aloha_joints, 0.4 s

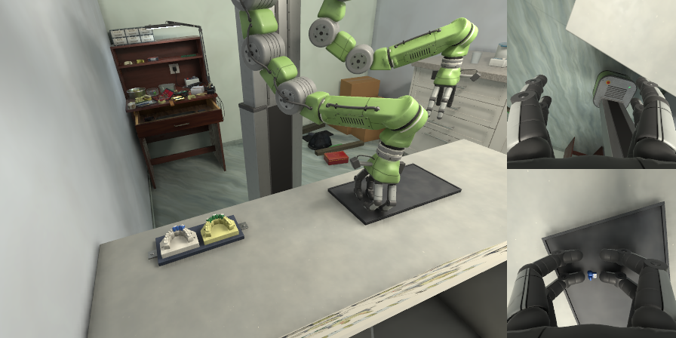R joints -11 7 28 61 124 130 -8, 500 -159 10, -10 -18 -98, -87 49 0, 21, tips 18 -18 130, 18 19 130, -18 19 130, -18 -18 130. L joints 30 -25 68 69 57 -145 131, 399 381 122, 0 0 -100, 23 -97 0, 126, tips 18 74 147, 18 -74 147, -18 -74 147, -18 74 147. Torso joints 821. Base. Camera 843 -742 504, -73 47 -50, 57 81 -7
[0.522, -0.444, 1.190, 1.196, 1.003, -2.525, 2.283, 1.00, 0.018, 0.074, 0.147, 0.018, -0.074, 0.147, -0.018, -0.074, 0.147, -0.018, 0.074, 0.147, -0.187, 0.117, 0.482, 1.072, 2.160, 2.263, -0.148, 0.17, 0.018, -0.018, 0.130, 0.018, 0.019, 0.130, -0.018, 0.019, 0.130, -0.018, -0.018, 0.130, 0.821, 0.000, 0.000, 0.000]

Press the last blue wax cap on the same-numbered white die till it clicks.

[0.521, -0.441, 1.189, 1.194, 1.002, -2.525, 2.283, 1.00, 0.018, 0.074, 0.147, 0.018, -0.074, 0.147, -0.018, -0.074, 0.147, -0.018, 0.074, 0.147, -0.188, 0.121, 0.477, 1.067, 2.163, 2.258, -0.144, 0.10, 0.018, -0.013, 0.130, 0.018, 0.014, 0.130, -0.018, 0.015, 0.130, -0.018, -0.014, 0.130, 0.821, 0.000, 0.000, 0.000]
